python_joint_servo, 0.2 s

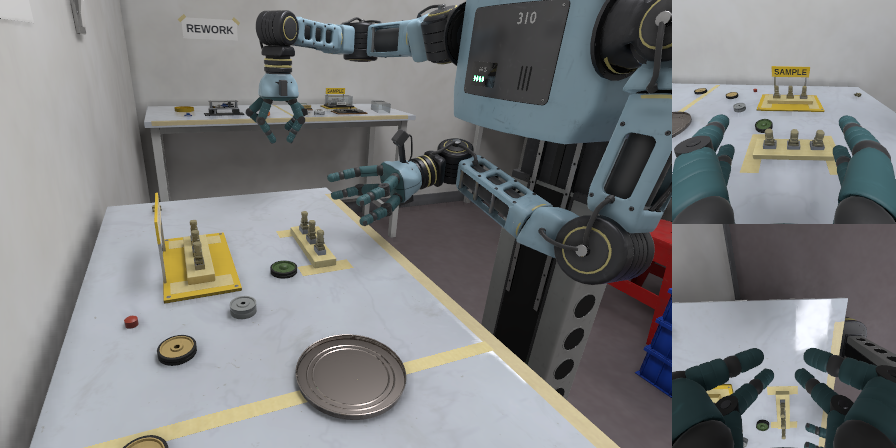R joints 69 79 -67 116 87 -93 -143, 411 -349 155, 0 0 -100, -100 3 0, 34, tips 19 -25 110, 19 25 110, -19 20 131, -19 -19 131. L joints 9 7 -83 111 -66 -89 165, 361 -58 100, 97 0 -23, 0 -100 1, 112, tips 19 65 131, 19 -65 131, -19 -65 131, -19 65 131. Torso joints 687. Base. Camera 647 564 343, -36 -85 -40, -93 37 4
right.servo_j([1.201, 1.383, -1.168, 2.016, 1.525, -1.632, -2.495])
right.gripper.move(0.034)
right.move_thumb(0.019, -0.025, 0.110)
right.move_index(0.019, 0.025, 0.110)
right.move_middle(-0.019, 0.020, 0.131)
right.move_ring(-0.019, -0.019, 0.131)
left.servo_j([0.153, 0.128, -1.446, 1.932, -1.151, -1.550, 2.888])
left.gripper.move(0.112)
left.move_thumb(0.019, 0.065, 0.131)
left.move_index(0.019, -0.065, 0.131)
left.move_middle(-0.019, -0.065, 0.131)
left.move_ring(-0.019, 0.065, 0.131)
torso.move(0.687)
base.move(0.000, 0.000, 0.000)

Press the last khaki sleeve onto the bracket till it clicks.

right.servo_j([1.200, 1.382, -1.169, 2.015, 1.524, -1.631, -2.495])
right.move_ring(-0.019, -0.020, 0.131)
left.servo_j([0.138, 0.071, -1.488, 1.905, -1.174, -1.597, 2.871])
left.move_thumb(0.019, 0.066, 0.131)
left.move_index(0.019, -0.066, 0.131)
left.move_middle(-0.019, -0.066, 0.131)
left.move_ring(-0.019, 0.066, 0.131)
